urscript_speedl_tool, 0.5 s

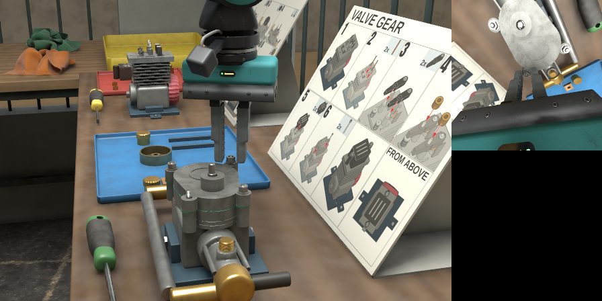R 6 256 691, 0 100 0, -99 0 16, 17. Camera 373, 0 35 94, 100 0 0

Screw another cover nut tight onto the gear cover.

speedl(in_tool([0.000, 0.000, 0.000, 0.00, 0.00, -2.08]), a=5)
rq_move(215)
